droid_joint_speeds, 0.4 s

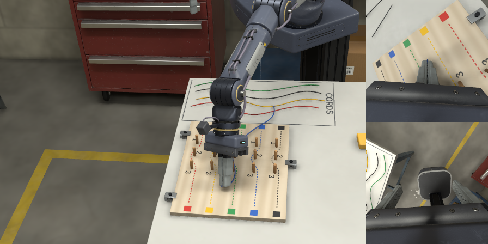R joints -49 43 -13 78 -7 72 41, 439 78 1057, 0 0 -100, 0 -100 0, 110. L joints 33 67 -17 24 -13 47 -14, 626 697 891, 29 44 -85, 36 -87 -33, 1. Torso joints 534. Camera 1081 1672 1973, -27 -73 -63, -91 41 -8

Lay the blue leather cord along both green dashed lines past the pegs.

[0.00, 0.00, 0.00, 0.00, 0.00, 0.00, 0.00, 0.00, 0.00, 0.02, 0.00, 0.00, -0.07, -0.12, -0.26, 1.00, 0.000]
